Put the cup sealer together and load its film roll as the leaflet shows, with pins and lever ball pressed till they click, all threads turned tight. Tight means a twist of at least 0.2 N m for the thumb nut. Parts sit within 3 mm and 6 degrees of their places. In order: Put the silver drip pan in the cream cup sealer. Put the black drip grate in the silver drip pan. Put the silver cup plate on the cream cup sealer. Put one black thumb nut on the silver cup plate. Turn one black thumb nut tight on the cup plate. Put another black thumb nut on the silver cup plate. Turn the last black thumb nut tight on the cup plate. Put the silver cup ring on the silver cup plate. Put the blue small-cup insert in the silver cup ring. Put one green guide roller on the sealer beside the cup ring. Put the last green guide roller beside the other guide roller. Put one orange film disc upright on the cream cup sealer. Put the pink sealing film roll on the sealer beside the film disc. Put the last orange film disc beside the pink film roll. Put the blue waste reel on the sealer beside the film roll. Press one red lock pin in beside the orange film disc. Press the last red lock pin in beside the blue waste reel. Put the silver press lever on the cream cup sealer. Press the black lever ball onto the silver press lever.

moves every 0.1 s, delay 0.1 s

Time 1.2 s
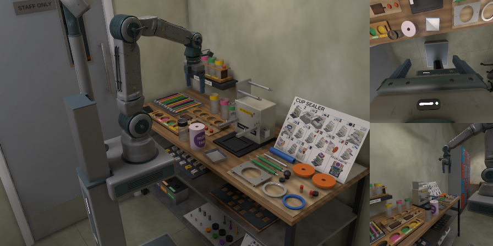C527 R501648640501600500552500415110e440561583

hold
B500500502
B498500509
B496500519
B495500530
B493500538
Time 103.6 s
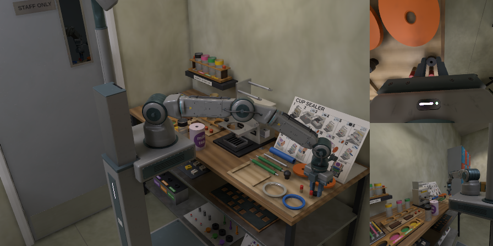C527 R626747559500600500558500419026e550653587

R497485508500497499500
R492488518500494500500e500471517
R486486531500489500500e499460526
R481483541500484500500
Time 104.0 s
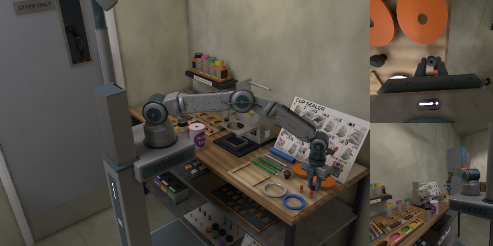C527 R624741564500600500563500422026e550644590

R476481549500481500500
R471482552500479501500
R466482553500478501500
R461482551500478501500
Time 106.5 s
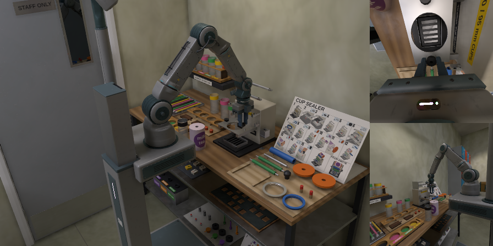C527 R561713665500600500581500558026e514585637

R501501499
R502501498
R503501496
R503501496
R502501496
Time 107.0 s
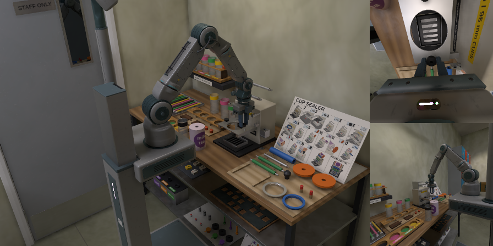C527 R562713664500600500582500558026e514586637

R502502496
R502503496
R502504498
R501505499
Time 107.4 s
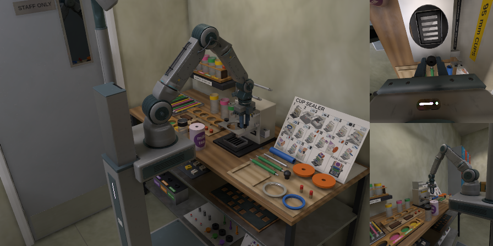C527 R563714662500600500581500558026e515586636

R500505500
R500505500
R500505500
hold
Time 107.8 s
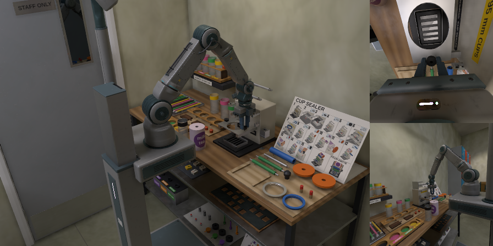C527 R563716662500600500582500558026e517587636

R500501500
hold
hold
R501500500500500500506
hold
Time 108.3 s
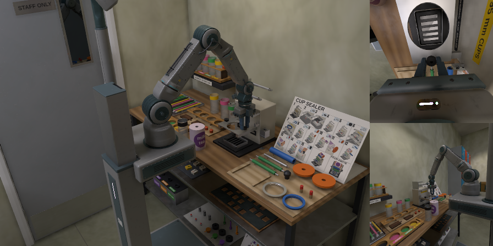C527 R563717662500600500581500558026e517588637

R501500500500507500500
R501500500500519500500
R501500499500533500500
R501500499500546499500e491501518
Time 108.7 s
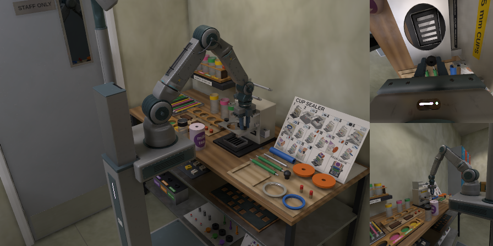C527 R563717662500600500590500543026e517588638

R501500499500554499500
R500500499500556500500
R500500499500556500500
R500500499499556500500
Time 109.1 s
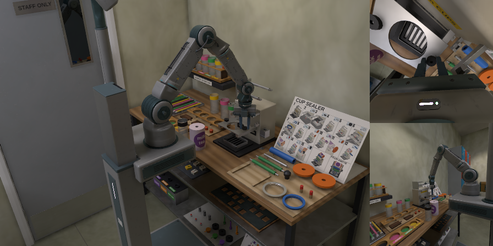C527 R563717662500600501595500469026e513588644

R500499499499557500500
R500499499499557500500e488505524
R500499500500556499500
R500499500499556499500
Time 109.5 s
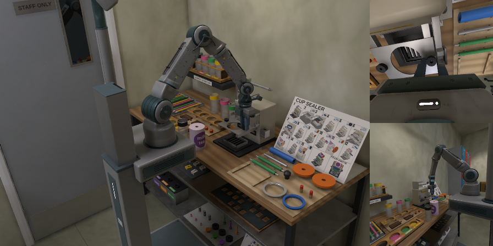C527 R563717662500600500542500409026e509590653

R500499500499556500500
R500499500500556500500
R500499500500556499500
R500498500500556499500
